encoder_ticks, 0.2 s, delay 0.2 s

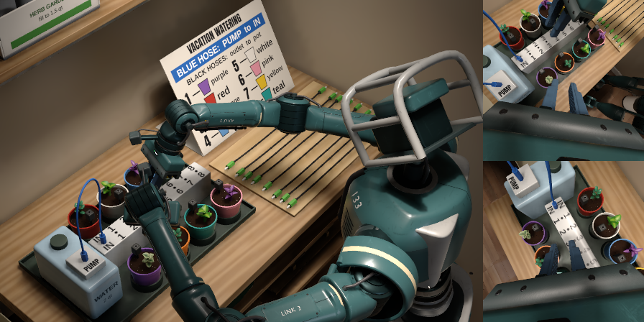R joints 83 3 -62 60 -110 82 -3, 613 60 192, 29 38 -88, 81 -59 2, 22. L joints 104 53 -86 92 -65 78 -31, 514 190 255, 16 -50 -85, -95 -31 0, 22. Torso joints 371. Base. Camera -51 1142 1488, 26 -67 -69, -93 -37 1
2996,2083,1345,2726,792,2976,2016,22,3226,2653,1070,3093,1311,2930,1693,22,371,0,0,2048

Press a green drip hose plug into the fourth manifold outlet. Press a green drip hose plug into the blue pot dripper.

3073,2121,1340,2714,883,3180,1910,22,3250,2576,1034,3069,1262,2990,1739,22,371,0,0,2048
